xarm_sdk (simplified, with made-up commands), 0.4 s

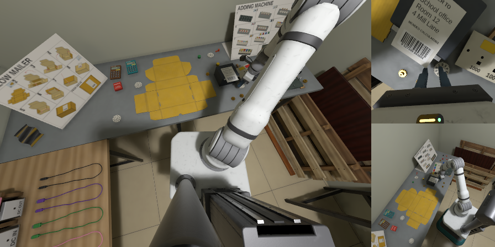R 505 -215 45, 8 13 -99, 82 -57 -1, 27. Base. Camera -21 149 696, 36 -1 -93, -1 -100 0
arm.set_servo_cartesian([505.3, -214.6, 44.7, -179.6, -8.9, 55.2])
arm.set_gripper_position(205)
base.move(0.0, 0.0, 0.0)

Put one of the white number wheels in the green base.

arm.set_servo_cartesian([519.5, -232.9, 36.3, -179.3, -1.2, 54.7])
arm.set_gripper_position(193)
